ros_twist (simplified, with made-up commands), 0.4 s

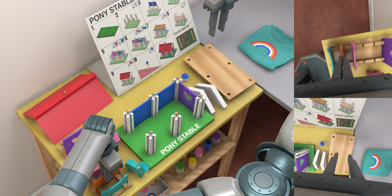R 598 -312 914, 0 0 -100, -13 -99 0, 37. L 495 332 773, 0 0 -100, 100 -9 0, 4. Base. Camera -26 666 1908, 45 -44 -78, -70 -71 0

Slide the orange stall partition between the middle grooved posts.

right_twist: {linear: {x: 0.000, y: 0.000, z: 0.000}, angular: {x: 0.00, y: 0.00, z: 0.00}}
right_gripper: {position: 0.037}
left_twist: {linear: {x: 0.000, y: 0.002, z: 0.136}, angular: {x: 0.00, y: 0.00, z: 0.00}}
left_gripper: {position: 0.000}
cmd_vel: {linear: {x: 0.000, y: 0.000}, angular: {z: 0.000}}
